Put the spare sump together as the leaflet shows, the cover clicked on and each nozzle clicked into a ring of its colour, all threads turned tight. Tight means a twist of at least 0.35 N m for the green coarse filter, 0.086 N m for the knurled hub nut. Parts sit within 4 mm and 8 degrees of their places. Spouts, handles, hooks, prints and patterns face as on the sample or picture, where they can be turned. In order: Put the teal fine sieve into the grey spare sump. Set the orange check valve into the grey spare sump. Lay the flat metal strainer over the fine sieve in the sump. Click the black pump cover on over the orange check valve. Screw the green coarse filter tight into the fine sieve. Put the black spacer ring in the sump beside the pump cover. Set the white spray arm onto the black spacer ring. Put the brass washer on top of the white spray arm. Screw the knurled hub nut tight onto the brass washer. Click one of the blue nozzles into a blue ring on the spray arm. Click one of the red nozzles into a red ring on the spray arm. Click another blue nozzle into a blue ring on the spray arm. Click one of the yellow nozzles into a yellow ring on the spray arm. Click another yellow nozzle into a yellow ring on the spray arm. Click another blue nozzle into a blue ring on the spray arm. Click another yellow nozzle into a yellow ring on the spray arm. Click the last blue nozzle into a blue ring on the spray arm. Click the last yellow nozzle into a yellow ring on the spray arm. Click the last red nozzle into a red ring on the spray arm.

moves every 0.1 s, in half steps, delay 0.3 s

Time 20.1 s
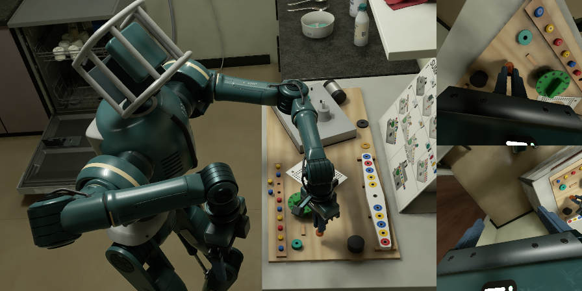C542 R478724414500600499537501593110e405668401 L535783483501600499453501588010e526727560

L504496621
L504502621
L505504620e464488608
L504504618
L504504618
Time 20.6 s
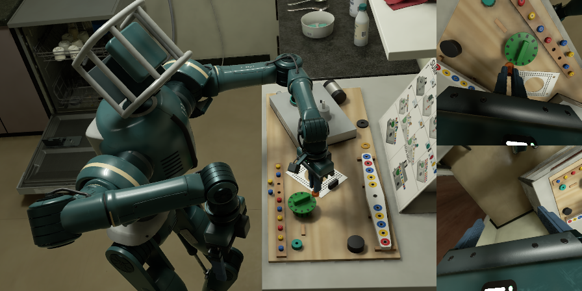C542 R478724414500600499537501593110e405668400 L536777514501600499452501588010e523725591

L504506618
L504504618
L504504618
L504504618
L505504620
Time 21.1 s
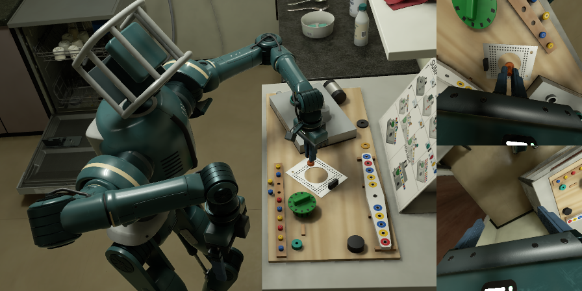C542 R478724414500600499537501593110e405668401 L537778546501600499453501588010e507722619

L504504618
L503504611
L503502590
L504500563
L500500531
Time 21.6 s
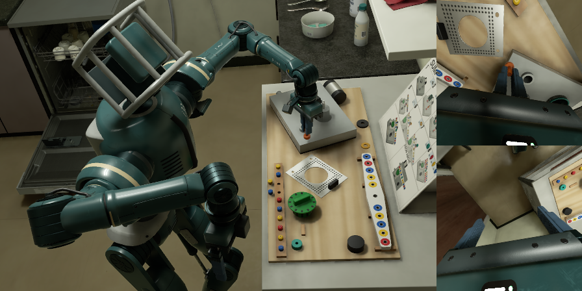C542 R478724414500600499537501593110e405668401 L538780578501600499453501588010e486719636

hold
L500500500
hold
L502502499
L500508497
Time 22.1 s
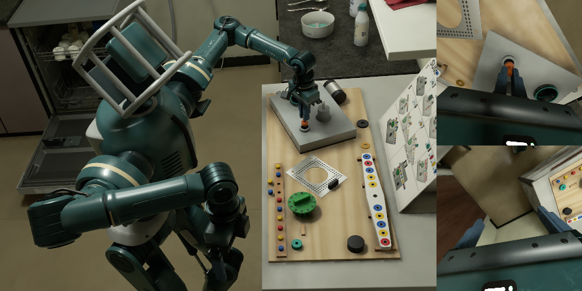C542 R478724414500600499537501593110e405668401 L538780590501600500453501588010e480718638

L500514497
L500514500
L500516500
L500528500
L500538500
L500530500
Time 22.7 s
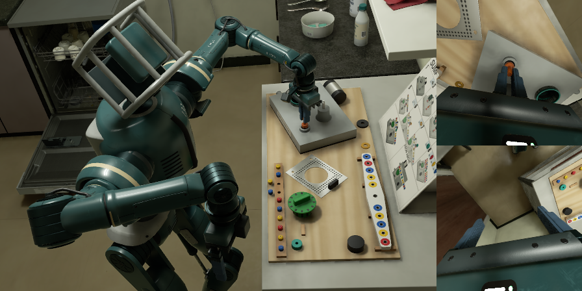C542 R478724414500600499537501593110e405668401 L538782590501600500453501588010e481718638

L500514500
L500504500
hold
hold
L500502500500500500510
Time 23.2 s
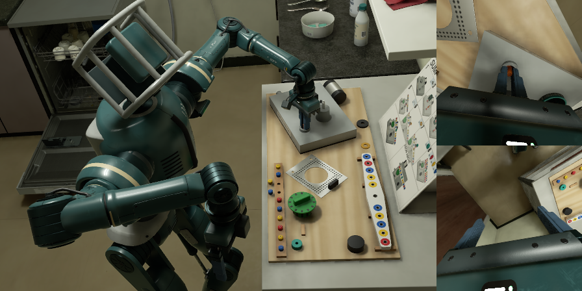C542 R478724414500600499537501593110e405668401 L538789590501600500453501588010e482719637

L500502500500500500508
hold
hold
L502494499
L502480499
L504470486500500500506
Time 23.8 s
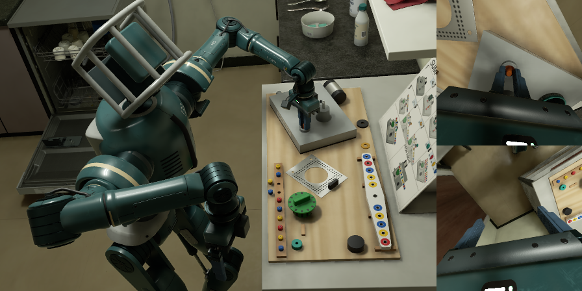C542 R478724414500600499537501593110e405668401 L538789590501600500453501588017e482718637

L508470464500498500500
L516486433500496500500
L523504407500492500500e575510459
L526518393500490500500e584514444
L530522390502490499500
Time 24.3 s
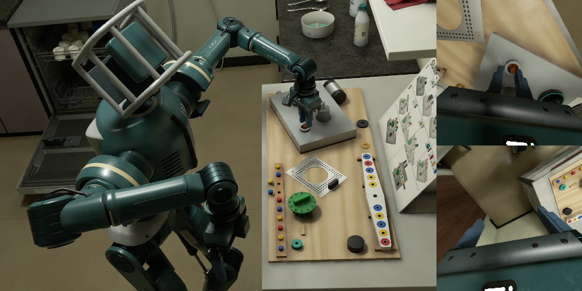C542 R478724414500600499537501593110e405668401 L540783584501600500452501588024e487720635

L524524390500490500500
L524524390500490500500
L527524390499490498500
L526522393499490498500
L523518407499492498500
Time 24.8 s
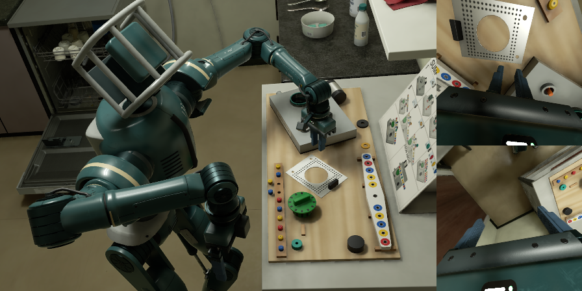C542 R478724414500600499537501593110e405668401 L547788555501600500444500583024e509725616

L515514429
L509510458500498500500
L504504483
hold
hold
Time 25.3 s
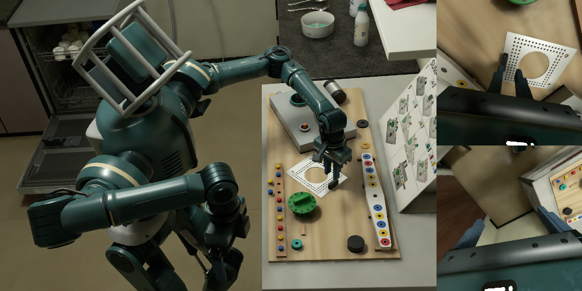C542 R478724414500600499537501593110e405668401 L552793531501600500439501579024e520729597

L501518502
L500536500497500500500
L498534501
L500522503
L501512502
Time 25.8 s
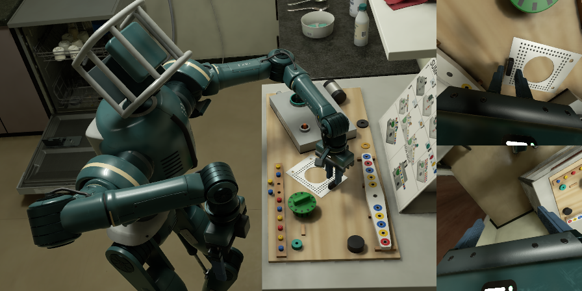C542 R478724414500600499537501593110e405668401 L553796530501600500438501579024e520731597

L500506500500500500476
hold
hold
hold
hold
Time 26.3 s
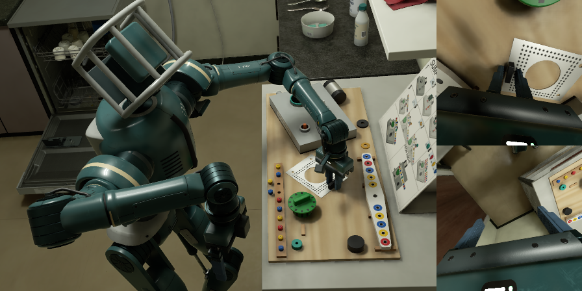C542 R478724414500600499537501593110e405668401 L553800530501600499438501579017e520733597

hold
L500498500
L500492500
L500480500
L497444508500492500500
L493408522500478500500
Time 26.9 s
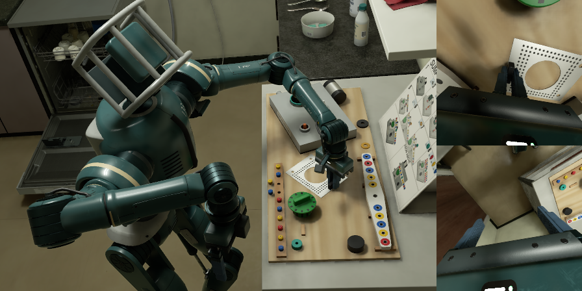C542 R478724414500600499537501593110e405668401 L553800530501600499438501579010e520732597

L485396547500452500500
L478404569501426502500e468456567
L475424582501408502500e461462568
L472446584501398502500
L473462582500394503500
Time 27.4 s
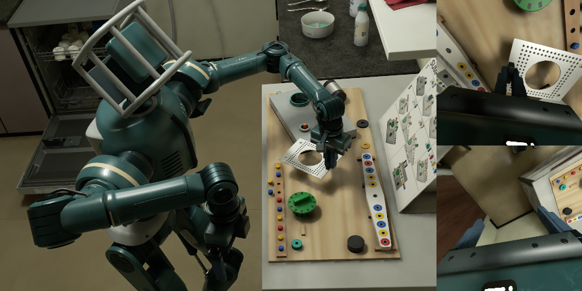C542 R478724414500600499537501593110e405668401 L550778539502600499415502553010e515723607

L474472577500394503500
L476480576501396502500
L476482573501394502500
L476486571500394500500
L478490569500396500500
